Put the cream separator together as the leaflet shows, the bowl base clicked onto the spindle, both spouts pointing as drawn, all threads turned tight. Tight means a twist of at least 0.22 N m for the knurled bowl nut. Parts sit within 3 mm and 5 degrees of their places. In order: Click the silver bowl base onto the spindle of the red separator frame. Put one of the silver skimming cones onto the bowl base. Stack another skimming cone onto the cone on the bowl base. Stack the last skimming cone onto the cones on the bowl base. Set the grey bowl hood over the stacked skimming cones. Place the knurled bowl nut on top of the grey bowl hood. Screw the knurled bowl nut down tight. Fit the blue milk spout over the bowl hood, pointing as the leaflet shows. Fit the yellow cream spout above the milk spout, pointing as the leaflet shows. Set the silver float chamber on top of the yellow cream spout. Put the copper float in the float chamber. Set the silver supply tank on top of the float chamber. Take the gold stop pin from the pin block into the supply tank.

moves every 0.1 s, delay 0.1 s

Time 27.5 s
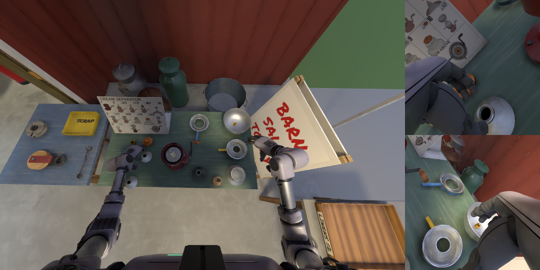C568 R572672295500600500450500586096t515488623i526605624m505606625r484606622l460602603e587643198 L399726302500600500472500404045t515483624i523423625m505423625r489460566l473463559e414642211 E500569

L501521500
L501518500
L500510500500500501500
hold
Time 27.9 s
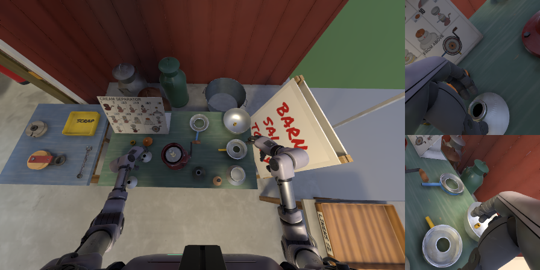C568 R572672295500600500450500586096t515488623i526605624m505606625r484606622l460602603e587643198 L399733302500600500472500404045t515483624i523423625m505423625r489460566l473463559e416642216 E500569

hold
Lt500497500i500501500m500501500
L500501500t500494500i500504500m500504500
hold
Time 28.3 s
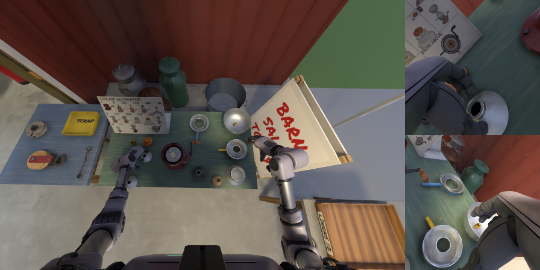C568 R572672295500600500450500586096t515488623i526605624m505606625r484606622l460602603e587643198 L399734302500600500472500404043t515482624i523424625m505424625r489460566l473463559e416642216 E500569

L500500500t500495500i500504500m500504500
Lt500496500i500504500m500504500
Lt500496500i500504500m500504500
Lt500496500i500504500m500504500
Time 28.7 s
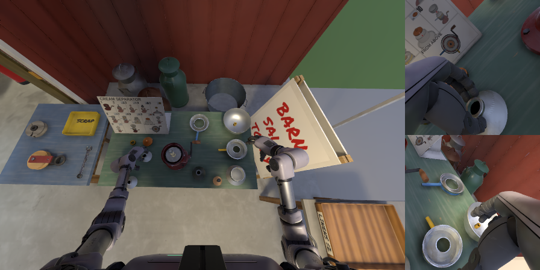C568 R572672295500600500450500586096t515488623i526605624m505606625r484606622l460602603e587643198 L399734302500600500472500404032t515476624i523429625m505429625r489460566l473463559e417642216 E500569

Lt500501500i500504500m500499500
Li500504500
Lt500495499i500501500m500502499
Lt501490498i500502499m500505499r500500498l500500499
Lr500500497l500500497
hold
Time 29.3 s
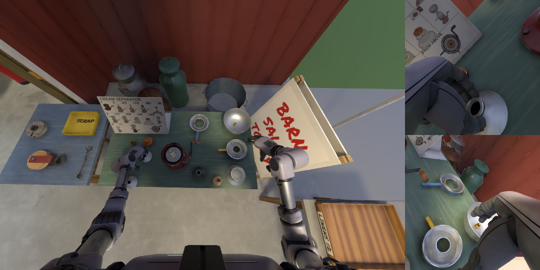C568 R572672295500600500450500586096t515488623i526605624m505606625r484606622l460602603e587643198 L399734302500600500472500404029t515475624i522432625m505430625r489460565l473463559e416642216 E500569

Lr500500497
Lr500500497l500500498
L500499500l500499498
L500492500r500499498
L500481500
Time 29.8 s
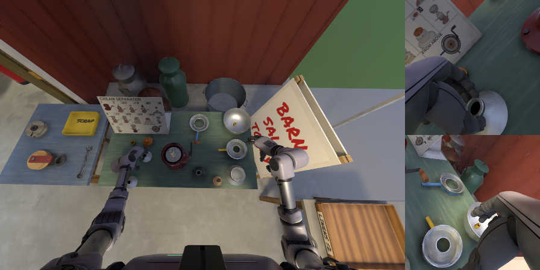C568 R572672295500600500450500586096t515488623i526605624m505606625r484606622l460602603e587643198 L399734302500600500472500404029t515475624i522432625m505430625r489460561l473462555e416642216 E500569

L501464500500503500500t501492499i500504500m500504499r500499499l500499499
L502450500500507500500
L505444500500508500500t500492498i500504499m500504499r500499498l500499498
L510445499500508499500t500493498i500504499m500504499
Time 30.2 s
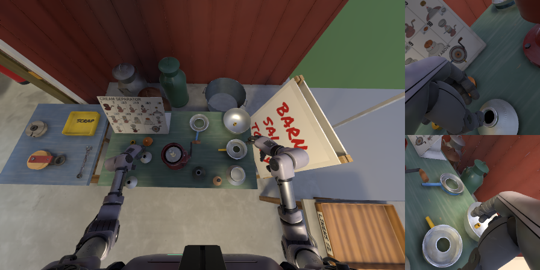C568 R572672295500600500450500586096t515488623i526605624m505606625r484606622l460602603e587643198 L399720302499600500468500405018t516467623i522434625m505434624r488459560l473461554e412641208 E500569

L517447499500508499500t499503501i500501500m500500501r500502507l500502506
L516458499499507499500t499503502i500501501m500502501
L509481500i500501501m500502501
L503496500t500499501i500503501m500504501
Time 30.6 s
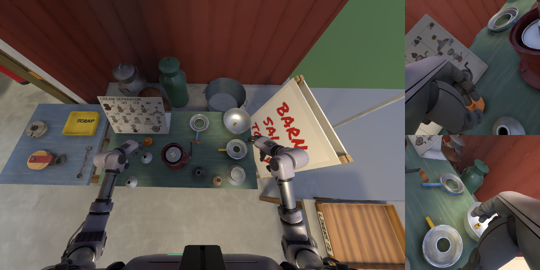C568 R572672295500600500450500586096t515488623i526605624m505606625r484606622l460602603e587643198 L405699302499600500459500409015t515466623i522437625m505436625r489460564l473463558e405638201 E500569

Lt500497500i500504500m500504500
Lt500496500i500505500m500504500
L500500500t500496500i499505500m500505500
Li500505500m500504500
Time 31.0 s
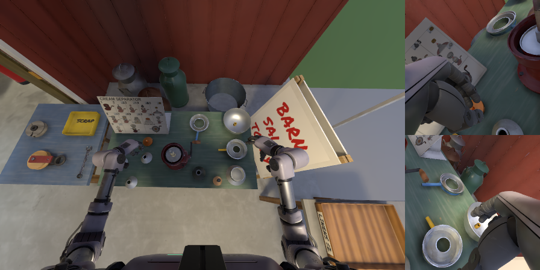C568 R572672295500600500450500586096t515488623i526605624m505606625r484606622l460602603e587643198 L405698301500600500458500409008t515464624i522441625m505441625r489460566l473463560e404637202 E500569

Lt500497500i500505500m500505500
L499505500500499500500t500504500i500496500m500497500
L496521499500497500500t500508500i501491500m500492500
L493536497500494500500t500512500i501488500m500488500
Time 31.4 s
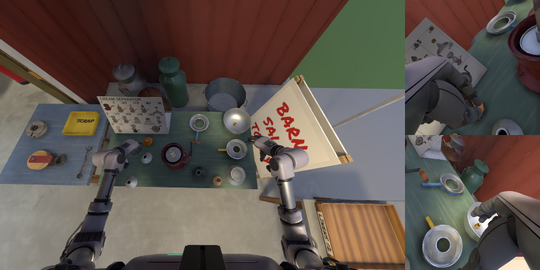C568 R572672295500600500450500586096t515488623i526605624m505606625r484606622l460602603e587643198 L405699302500600500458500409001t515461624i521445625m505445625r489460566l473463560e405638202 E500569

L491544497500493500500t500512500i501488500m500488500
L490545497501492500500t500512500i501489500m500488500
L491544497501492501500t500511500i501489500m500489500
L493538497500494501500
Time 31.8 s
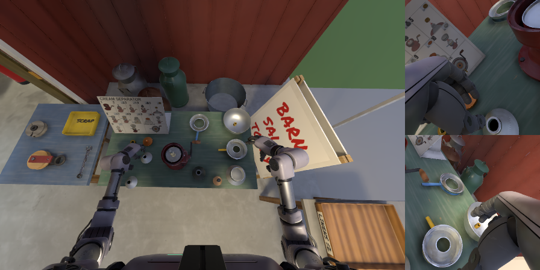C568 R572672295500600500450500586096t515488623i526605624m505606625r484606622l460602603e587643198 L402715300501600500467500406030t515475624i522431625m505431625r489460566l473463560e410641205 E500569

L496522498500496501500
L498506500t500502500
hold
hold
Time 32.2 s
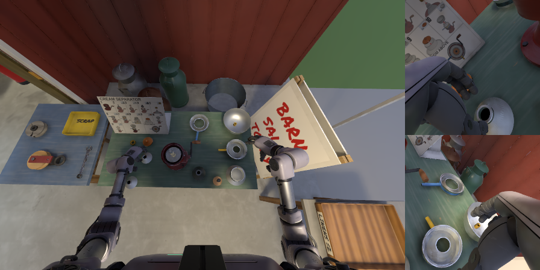C568 R572672295500600500450500586096t515488623i526605624m505606625r484606622l460602603e587643198 L400725300500600500473500404044t515483624i523423625m505423625r489460566l473463560e414642208 E500569

L499509501500501500500
L499518501
L499521501
L500519500
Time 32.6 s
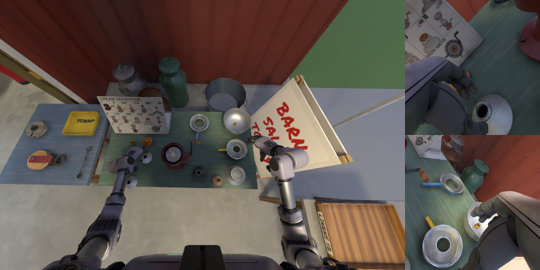C568 R572672295500600500450500586096t515488623i526605624m505606625r484606622l460602603e587643198 L399729300500600500472500404045t515483624i523423625m505423625r489460566l473463560e415642210 E500569

L500512500
hold
hold
Lt500498500i500502500m500502500
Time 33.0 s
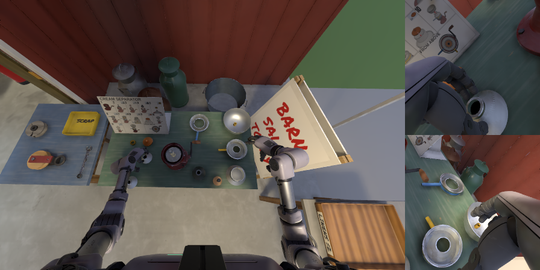C568 R572672295500600500450500586096t515488623i526605624m505606625r484606622l460602603e587643198 L399734300500600500472500404045t515483624i523423625m505423625r489460566l473463560e416643214 E500569

Lt500495500i500505500m500505500
hold
Lt500496500i500505500m500505500
Lt500496500i500505500m500505500
Li500505500m500505500
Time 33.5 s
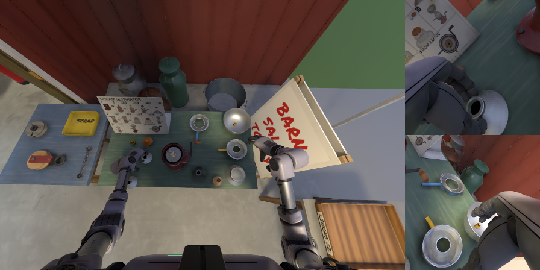C568 R572672295500600500450500586096t515488623i526605624m505606625r484606622l460602603e587643198 L399734300500600500472500404035t515478624i523428625m505428625r489460566l473463560e416643214 E500569

Lt500501500i499505500m500499500
Lt500497499i500501499m500501499
Lt501492499i500502499m500503499r500499498l500500499
Lr500500497l500500498
Li500503500l500500497
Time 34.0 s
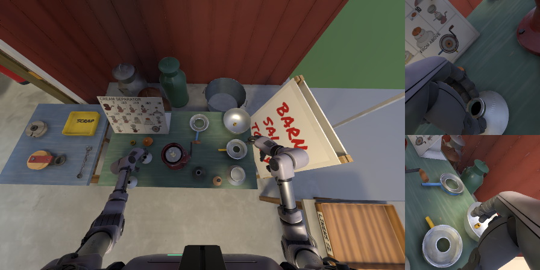C568 R572672295500600500450500586096t515488623i526605624m505606625r484606622l460602603e587643198 L399734300500600500472500404031t515477624i522432625m505430625r489460565l473463559e416643214 E500569

Lm500504499r500500497
Ll500500498
Lr500499498l500499498
hold
L500500500
L500492500
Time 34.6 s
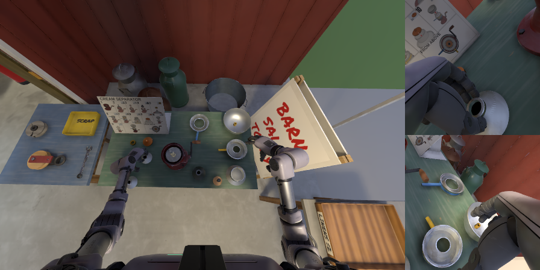C568 R572672295500600500450500586096t515488623i526605624m505606625r484606622l460602603e587643198 L399734300500600500472500404030t515477624i522432625m505431625r489459561l473462555e416643214 E500569

L500481500
L501464500500503500500t500492498i500505499m500504499
L503451500500506500500
L505444500500508500500t500490498i499507499m500505499r500500499
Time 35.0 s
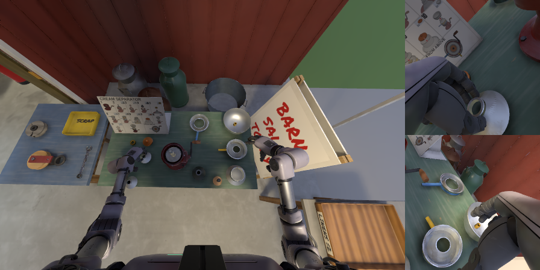C568 R572672295500600500450500586096t515488623i526605624m505606625r484606622l460602603e587643198 L399726300500600500471500404028t515475624i522432626m505432625r489459561l473462555e414642209 E500569

L509444500500509499500
L515445500500509499500t501488497i499508498m500506498r500499498l500499498
L522449500500508499500t502486497i499508498m500507498r500499498
L532454500500508499500t502484497i499509498r500499498
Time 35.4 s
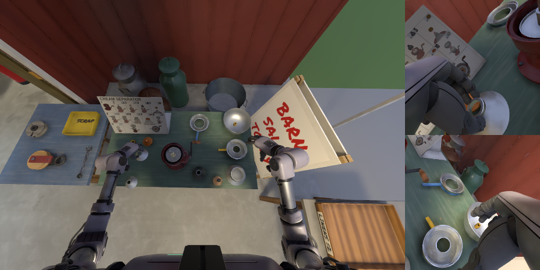C568 R572672295500600500450500586096t515488623i526605624m505606625r484606622l460602603e587643198 L403704300499600500460500408027t514475624i522433626m505433625r488459560l473462555e405638200 E500569

L540460499500508499500t502483496m500508498r500499498l500499499
L547464499500509499500
L549467500499509500500t502482495i499510497r500499498l500499498
L551471501499508500500
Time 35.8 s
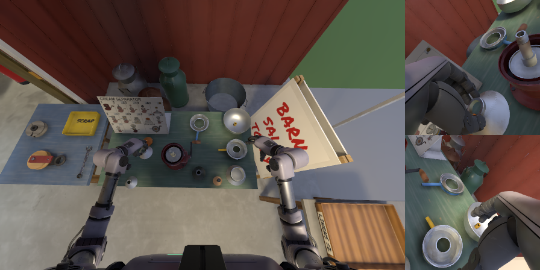C568 R572672295500600500450500586096t515488623i526605624m505606625r484606622l460602603e587643198 L418686299500600501450500414026t514474624i522433626m505433625r488457558l472460553e407639198 E500569

L553474501500508499500
L552479500500509499500
L548485500500509500500
L541496500499508500500
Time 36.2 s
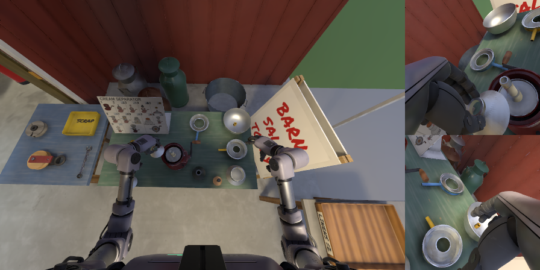C568 R572672295500600500450500586096t515488623i526605624m505606625r484606622l460602603e587644198 L439676299500600501440501420026t514474624i522433626m505433625r488457556l472460551e428647203 E500569

L534507500499508500500
L524521499499508500500
L516530500500508500500
L508524500
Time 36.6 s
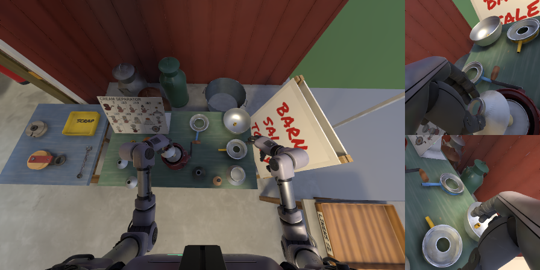C568 R572672295500600500450500586096t515488623i526605624m505606625r484606622l460602603e587644198 L453678299500600500431500428026t514474624i522433626m505433625r488457556l472460551e447649207 E500569

L502510500
hold
hold
L499506500
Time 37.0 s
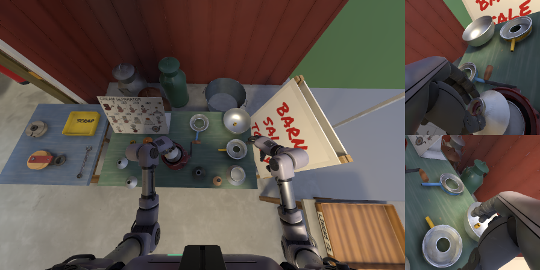C568 R572672295500600500450500586096t515488623i526605624m505606625r484606622l460602603e587643198 L455684299500600500428500431026t514474624i522433626m505433625r488457556l472460551e449649206 E500569

L499514500
L499523500
L500529500
L500535500
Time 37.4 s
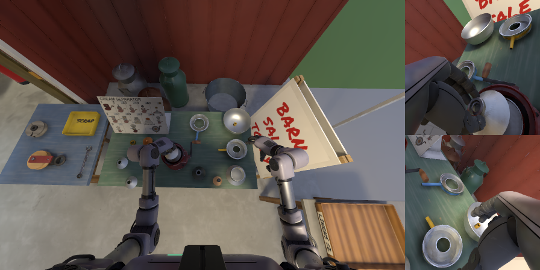C568 R572672295500600500450500586096t515488623i526605624m505606625r484606622l460602603e587643198 L455689299500600500428500430026t514474624i522433626m505433625r488457556l472460551e448649206 E500569

L500534500
L500523500
hold
hold
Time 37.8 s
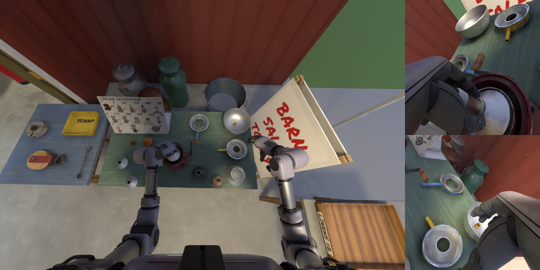C568 R572672295500600500450500586096t515488623i526605624m505606625r484606622l460602603e587643198 L455702299500600500428500431026t514474624i522433626m505434625r488457556l472460551e448649205 E500569

hold
Lt502491498i500505499m500504499
Lt501500500i500501500m500501500
Lt500501500i500499500m500499500
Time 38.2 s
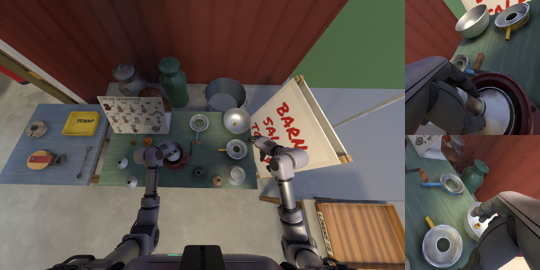C568 R572672295500600500450500586096t515488623i526605624m505606625r484606622l460602603e587643198 L455702299500600500428500431027t515475624i522433626m505434625r488457556l472460551e448649205 E500569

hold
Lt499500500i500499500m500498500
Lt500501500i500499500m500498500
Lt500504500i501495500m500494500
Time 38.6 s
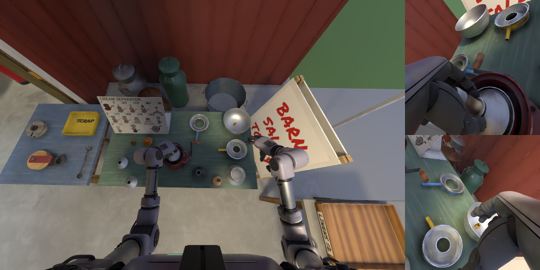C568 R572672295500600500450500586096t515488623i526605624m505606625r484606622l460602603e587643198 L455702299500600500428500430030t514477625i522432626m505432625r488457556l472460551e448649205 E500569

Lt500507500i501492500m500493500r500502504l500501504
Lt500505500r500503506l501503505
Lt500502500i500497500r500503507l501502506
Lr500501506l500501504
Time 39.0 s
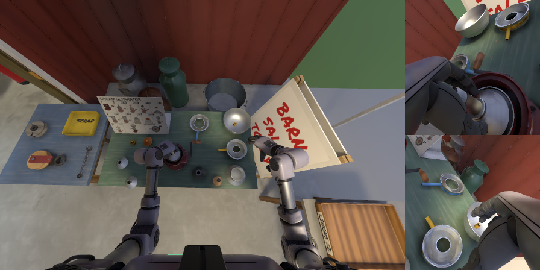C568 R572672295500600500450500586096t515488623i526605624m505606625r484606622l460602603e587643198 L455702299500600500428500430043t514483625i523424626m505425625r489459561l473462555e448649205 E500569

Ll500500503
Ll500500502
Lr500500501
Ll500500501
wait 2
L500483500
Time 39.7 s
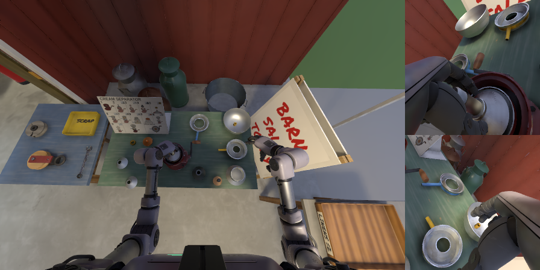C568 R572672295500600500450500586096t515488623i526605624m505606625r484606622l460602603e587643198 L455702299500600500428500430043t515482625i523424626m505425625r489460566l473462559e448649205 E500569

L500465500
L500455500
L499457499500502499500t500501500i500499500m500499500
L494462497500507499500
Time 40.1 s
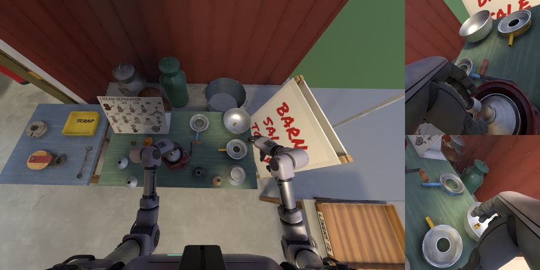C568 R572672295500600500450500586096t515488623i526605624m505606625r484606622l460602603e587643198 L455691299500600500428500430043t515482625i523424626m505425625r489460566l473462559e449649205 E500569

L488468494500511500500m500499500
L480482490499514500500m500499500
L474494486499515500500
L467507482499515500500
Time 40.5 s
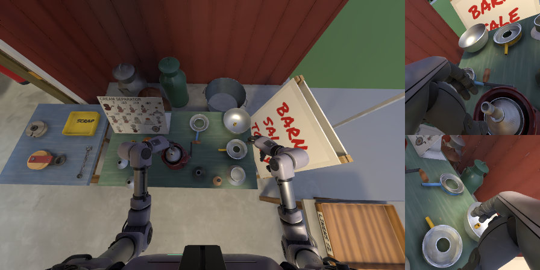C568 R572672295500600500450500586096t515488623i526605624m505606625r484606622l460602603e587643198 L451678297500600501420500441044t514483625i523423626m505424625r489460566l473462559e439648207 E500569

L463515480500515499500
L461523478500515499500
L458527477500515500500
L457529477500514500500
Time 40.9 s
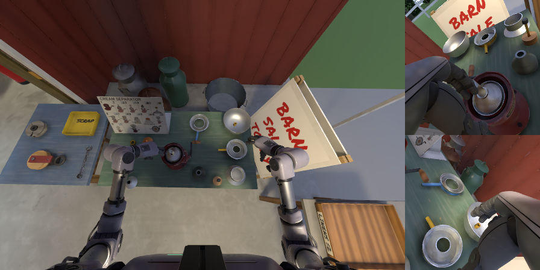C568 R572672295500600500450500586096t515488623i526605624m505606625r484606622l460602603e587643198 L437683289500600500409500459045t514483625i523423626m505423625r489460566l473462559e414642201 E500569

L457529477500514499500
L457530477500514500500
L457529477500514500500
L458529476500515500500
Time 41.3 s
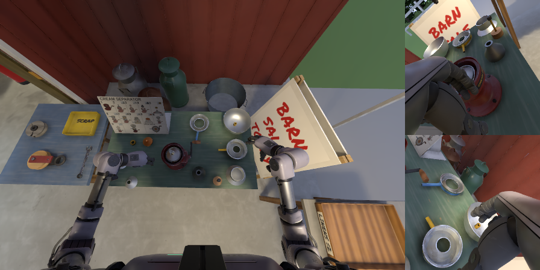C568 R572672295500600500450500586096t515488623i526605624m505606625r484606622l460602603e587643198 L419695279500600501402500479045t514483625i523423626m505423625r489460566l473462559e397633198 E500569

L457529476500515500500
L458529477500514500500
L457530477500515501500
L459530478500515501500
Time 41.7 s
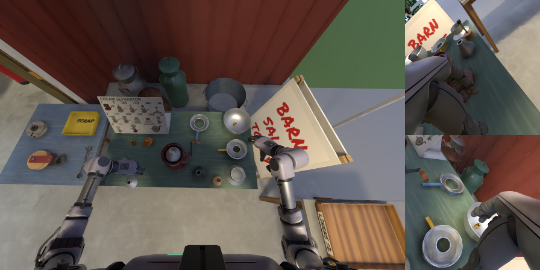C568 R572672295500600500450500586096t515488623i526605624m505606625r484606622l460602603e587643198 L401708269501600501400501500045t514483625i523423626m505423625r489460566l473462559e392629200 E500569

L461531478499515501500
L464533480499514501500
L469532483500513501500
L482521490500509501500
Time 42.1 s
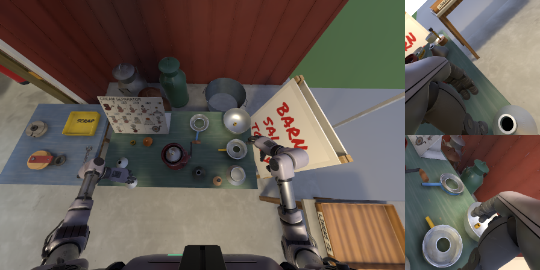C568 R572672295500600500450500586096t515488623i526605624m505606625r484606622l460602603e587643198 L384720260501600500402501520045t514483625i523423626m505423625r489460566l473462559e394631209 E500569

L493509496
hold
hold
L501509500
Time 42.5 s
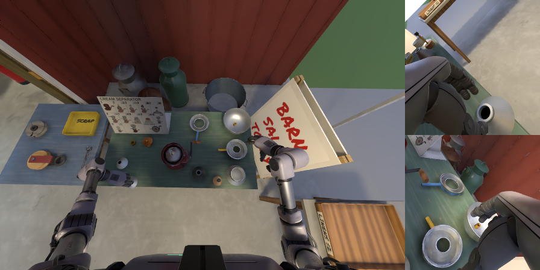C568 R572672295500600500450500586096t515488623i526605624m505606625r484606622l460602603e587643198 L380726257500600500404500528045t514483625i523423626m505423625r489460566l473462559e397632216 E500569

L501518499499500500500
L502521500
L501518501
L500510500
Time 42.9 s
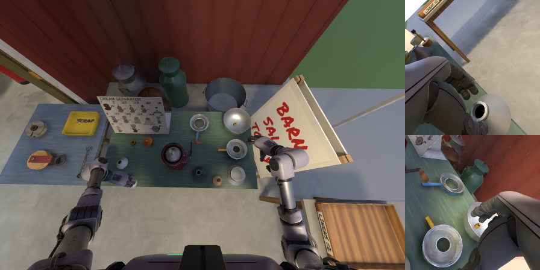C568 R572672295500600500450500586096t515488623i526605624m505606625r484606622l460602603e587643198 L380732257501600500404501528045t514483625i523423626m505423625r489460566l473462559e400633224 E500569

hold
hold
Lt501497500i500504500m500502500
Lt501494500i499507500m500505500
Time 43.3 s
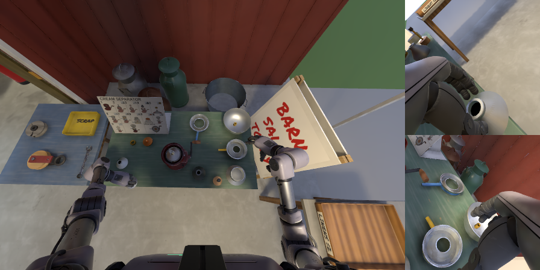C568 R572672295500600500450500586096t515488623i526605624m505606625r484606622l460602603e587643198 L380734257500600500404500528045t514483625i523423626m505423625r489460566l473462559e402632229 E500569

Lm500505500
Lt500495500i499507500m500505500
Lt500495500i499508500m500505500
Lt500500499i500503499m500505500
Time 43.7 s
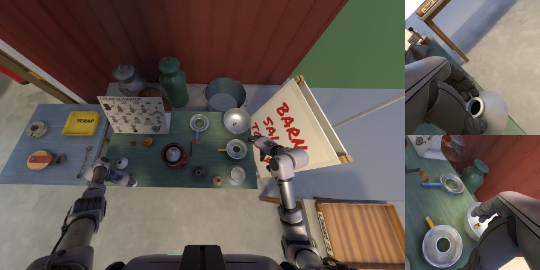C568 R572672295500600500450500586096t515488623i526605624m505606625r484606622l460602603e587643198 L380734257500600500404500528034t515478625i523430626m505428625r489460566l473462559e402632229 E500569

Lt500496499i500505498m500502499
Lt501490498i500506498m500502499r500500499l500500499
Li500504499r500500497l500500498
Ll500500497
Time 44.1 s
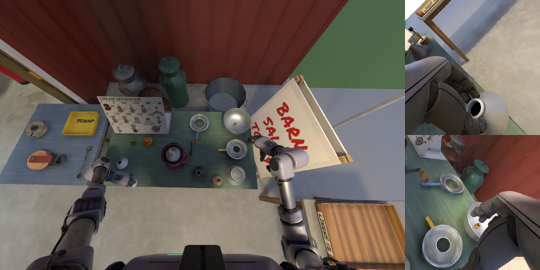C568 R572672295500600500450500586096t515488623i526605624m505606625r484606622l460602603e587643198 L380734257500600500404500528030t515477624i522433625m505431625r489460565l473462559e402632229 E500569

Li500504499m500503499r500500497
Lt500492498r500499498l500499498
hold
L501500501
L504493506
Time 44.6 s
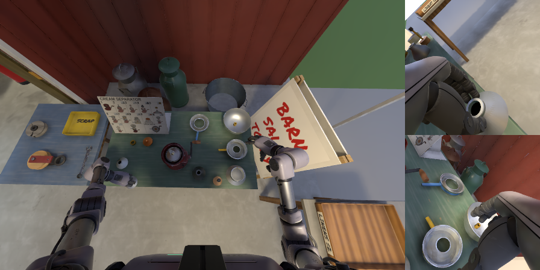C568 R572672295500600500450500586096t515488623i526605624m505606625r484606622l460602603e587643198 L380734257500600500404500528030t515477624i522433625m505431625r489459562l473461556e402632229 E500569

L507483511500499501500
L508469510500495501500
L509459508500491500500t502492499i500506499r500500499l500500499
L512455510500488499500t502491498m500503499
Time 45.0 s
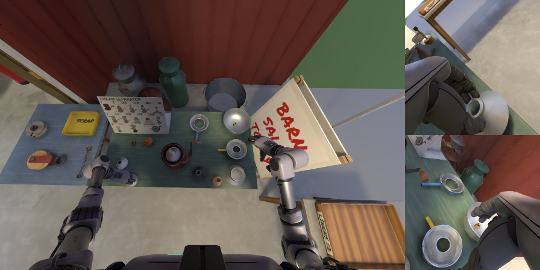C568 R572671295500600500450500586096t515488623i526605624m505606625r484606622l460602603e587643198 L382727260499600499403499525028t514476624i522433625m505432625r489459561l473461556e399633218 E500569

L519456515501487499500t502489498i499507499r500499498l500500498
L526459521501487499500t502488498i499508498m500504499r500499498
L531462524500486499500t502487498i499509498m500505499r500499498l500499498
L533465526500486499500t502486497i499510497m500506498r500500498
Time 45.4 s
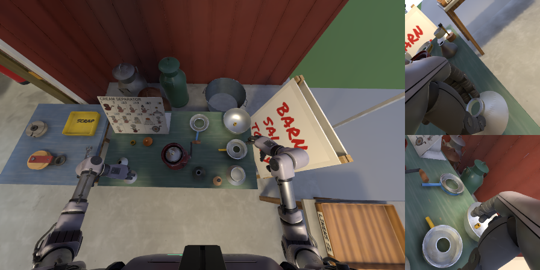C568 R572672295500600500450500586096t515488623i526605624m505606625r484606622l460602603e587643198 L390710266499600500400499508027t515475624i522433626m505432625r488458560l473461554e390627203 E500569

L536467526500486499500t502484496i499511497m500507498r500500498
L539469525501487499500t502483495i499512497m500507498l500500499
L542471525501487499500
L542473523500487499500
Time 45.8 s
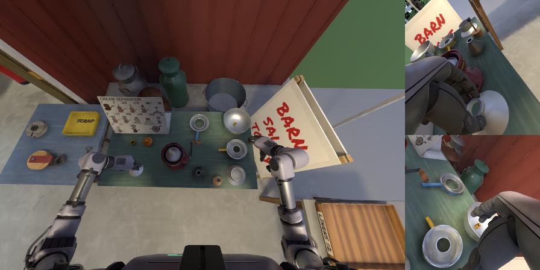C568 R572672295500600500450500586096t515488623i526605624m505606625r484606622l460602603e587643198 L404696276499600499401499489026t515474624i522434626m505433625r488458557l472460553e388626200 E500569

L544473523500486499500r500499499l500499499
L545475521500486500500
L545476520501487500500
L547477520501487500500
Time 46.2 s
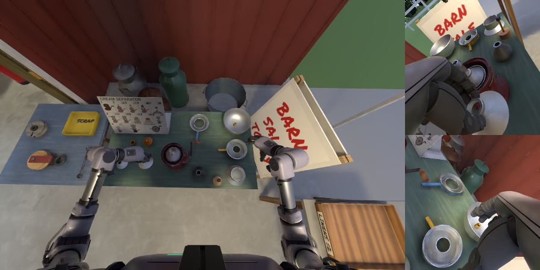C568 R572672295500600500450500586096t515488623i526605624m505606625r484606622l460602603e587643198 L422685286500600499405499470026t515474624i522434626m505433625r488457556l472460551e397633201 E500569

L546479519500487500500
L545483518500486500500
L541489516500487500500
L536498513500487500500
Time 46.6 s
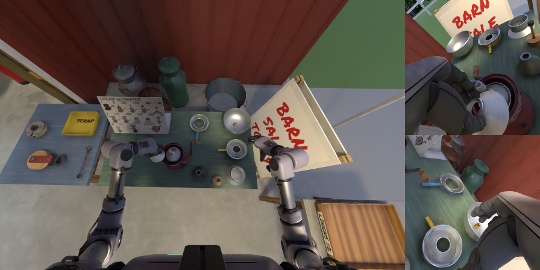C568 R572672295500600500450500586096t515488623i526605624m505606625r484606622l460602603e587644198 L441676293500600500412500453026t515474624i522434626m505433625r488457556l472460551e419644206 E500569

L530505512500487500500
L523518508500487500500
L516528506500488501500
L508524502500492501500
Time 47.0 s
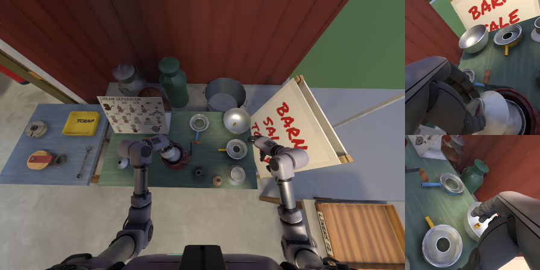C568 R572672295500600500450500586096t515488623i526605624m505606625r484606622l460602603e587644198 L454678299500600499423500437026t515474624i522434626m505433625r488457556l472460551e444649209 E500569

hold
L499502500501499500500
hold
hold
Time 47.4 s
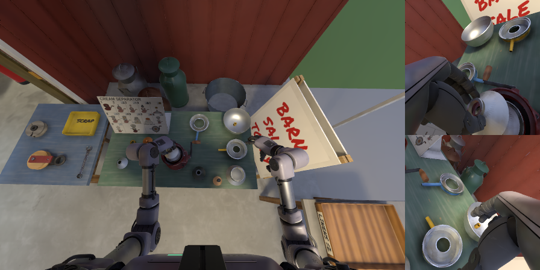C568 R572672295500600500450500586096t515488623i526605624m505606625r484606622l460602603e587643198 L456684299500600499428499431026t515474624i522434626m505433625r488457556l472460551e449649207 E500569

L500505500
L499512499
L499520499
L499525499
